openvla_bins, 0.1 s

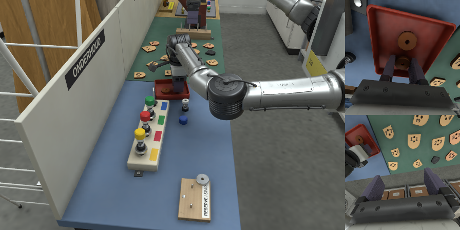R 82 -394 1116, -1 79 61, 10 -60 79, 94. L 21 -114 1103, -1 79 61, -9 -61 79, 34. Camera 608, 1 -79 -61

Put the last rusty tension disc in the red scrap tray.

128 128 128 128 128 128 255 128 129 129 128 128 128 1
